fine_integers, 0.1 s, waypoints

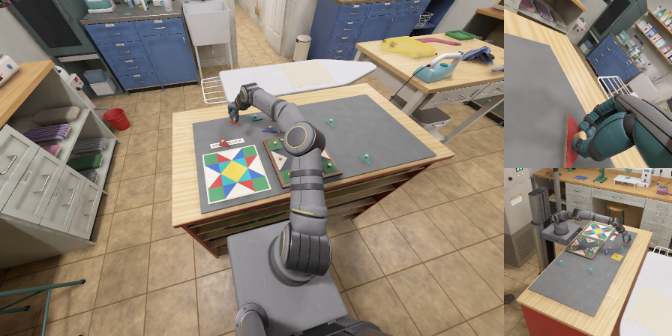R 688 55 33, 3 1 -100, 92 39 3, 14, tips 13 26 105, 17 53 105, 3 53 106. Base. Head -14 54. Camera 11 141 573, 56 -14 -81, -25 -97 0
68768,5499,3312,17195,26019,408,1440,1302,2584,10464,1747,5304,10542,345,5264,10554,0,0,0,-2498,9507

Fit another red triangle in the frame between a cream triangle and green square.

68771,5493,3324,17224,25998,406,207,1302,3089,10464,1748,4686,10549,344,4471,10559,-8,90,0,-2570,9398
